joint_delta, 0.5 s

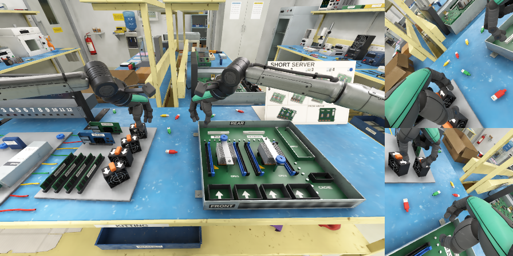R joints 105 34 -92 88 85 -56 18, 593 -29 129, -1 0 -100, 77 64 -1, 34, tips 14 22 124, 24 71 125, 7 72 125, -10 40 66, -21 39 59. L joints 120 52 -111 105 74 -57 50, 580 174 127, 0 0 -100, -99 15 0, 34, tips 16 -22 124, 23 -71 125, 6 -71 125, -10 -40 66, -21 -39 59. Torso joints 221. Base. Camera 158 -1 434, 79 0 -61, 0 -100 0

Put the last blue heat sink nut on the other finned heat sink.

R501501500502499499501499t500500500i500500500r500500500l500500500 L500501500501500500500499t500500500i500500500m500500500l499500500 B499632504
